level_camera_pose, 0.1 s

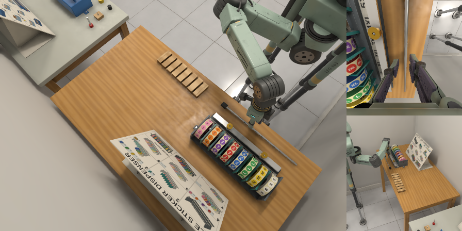R 303 826 265, 13 98 -12, 69 0 72, 26. Base. Camera 904, -3 94 34, 100 3 0
R576706316513598488569500572026 B500500500

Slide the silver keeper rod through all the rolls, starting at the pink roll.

R576709316512598488570500572026
